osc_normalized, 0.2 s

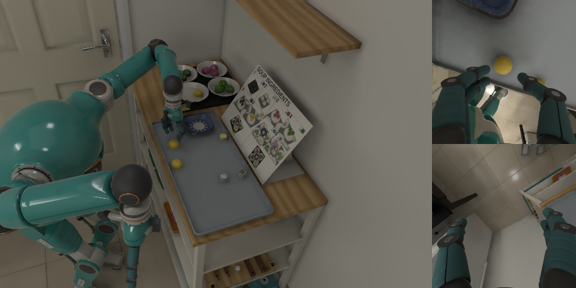R 469 -407 312, 0 0 -100, 0 100 0, 126, tips 0 -75 146, 12 74 147, -12 74 147. L 382 241 74, 1 -1 -100, 76 -65 1, 47, tips 0 32 146, 12 -31 147, -12 -32 147. Base. Camera 642 -784 1039, -6 72 -69, 99 15 7

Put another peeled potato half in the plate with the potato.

[0.000, 0.000, 0.000, 0.000, 0.000, 0.000, -1.00, 0.000, 0.000, 0.000, 0.000, 0.000, 0.000, 0.000, 0.000, 0.000, -0.007, 0.003, -0.085, 0.007, 0.003, 0.000, 0.06, 0.000, 0.038, 0.000, 0.000, -0.043, 0.000, 0.000, -0.043, 0.000, 0.000, 0.000, 0.000]
